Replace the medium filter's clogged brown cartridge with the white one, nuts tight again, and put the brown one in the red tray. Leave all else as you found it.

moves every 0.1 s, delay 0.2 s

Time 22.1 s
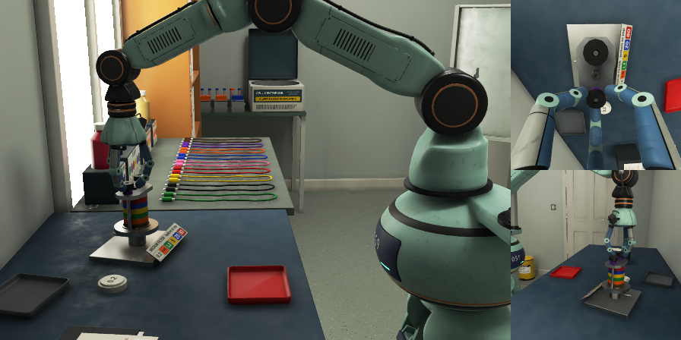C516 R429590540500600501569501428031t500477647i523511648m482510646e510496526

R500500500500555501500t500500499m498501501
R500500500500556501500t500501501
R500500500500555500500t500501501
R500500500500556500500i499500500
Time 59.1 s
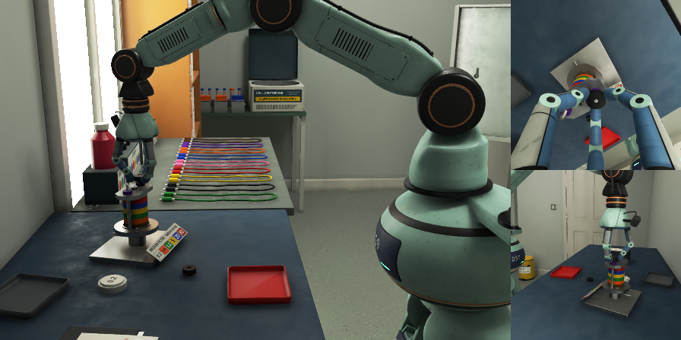C516 R433590557500600500595500530023t500481646i516512646m482509646e512496534

R500499499500470500500t500521490i479479485m527491485
R501499498500467499500t500523488i479476483m531491482
R502499498500459499500i481475483m533493481
R502499499500456500500m533495482
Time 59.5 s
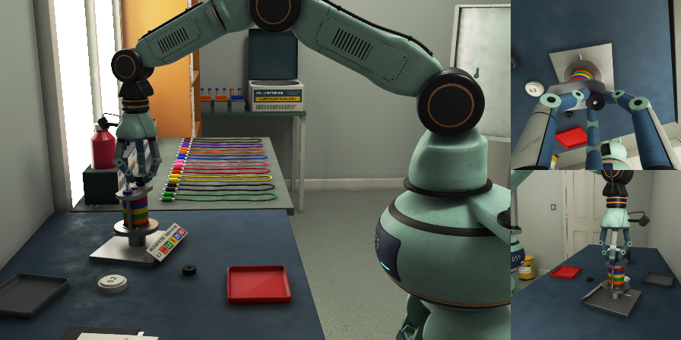C516 R433590557499600500578500562023t500481646i512514646m479505646e512496535

R500499500500471500500t500519490i484472484m529500486
Rt500521488i483468481m531503484
Ri484466481m531504484
Rt499521488i485465481m532505484
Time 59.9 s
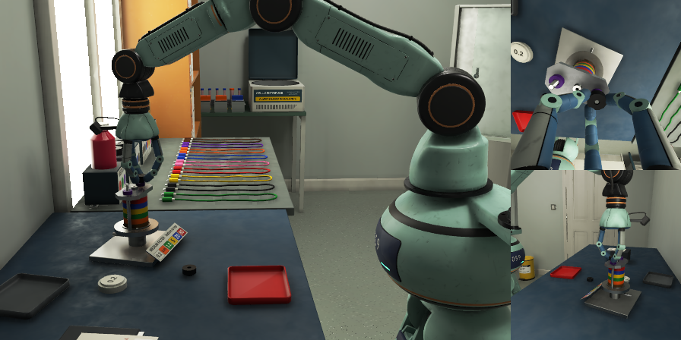C516 R433590556499600501534500594021t500483646i510517646m482500645e512495534

Rt499516492i486472486m525502489
Rt500506497i493492496m508499497
R498500501500502500500t500499500i495504499m498498500
R498500501499503500500t500497500i497505499m496499500
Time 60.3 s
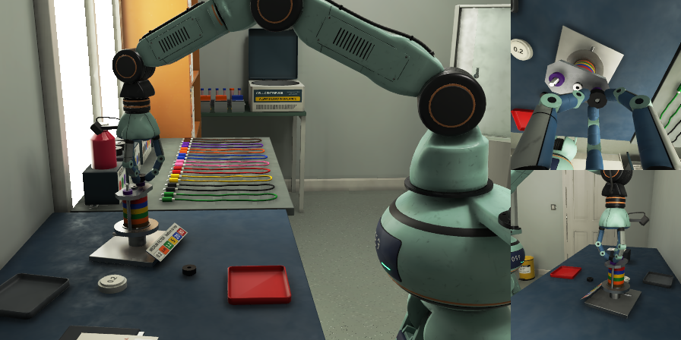C516 R434590556500600501533500594021t500482646i517513647m484504645e512495534

R499500501499505500500t500496500i501504499m495500499
R500500501500514500500t500493500i506501500m496506500
R500500500500524500500t500494500i508498500m496507500
R500500499500536500500t500497500i506496500m499508501
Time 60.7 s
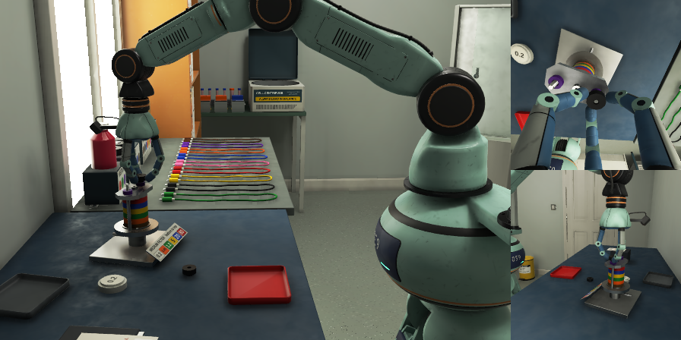C516 R433590557499600500540500592029t500478646i514518646m478503645e512495535

R500500500500546500500i504496500m501506501
R500500500500549500500
R500500500500547500500i501498500
R500500500500530500500
